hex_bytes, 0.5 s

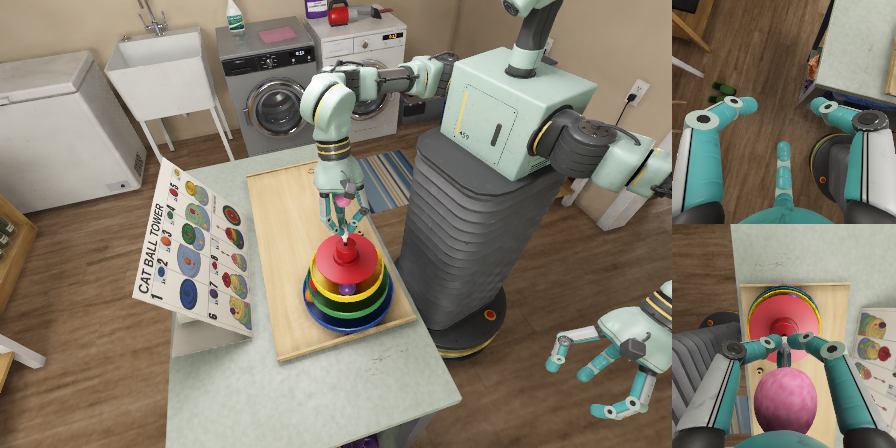R -7 498 441, 8 95 -31, -96 16 23, 8, tips 0 -11 146, 11 6 146, -11 6 146. L 362 580 165, -48 82 -29, -80 -28 53, 69, tips 0 43 146, 37 -21 146, -37 -21 146. Camera 759, -4 74 67, 100 5 0

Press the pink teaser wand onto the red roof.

7F07F786A7DA7E37F9ED08008008008008008008008008008017FA802800800800838800800800800800800800800800
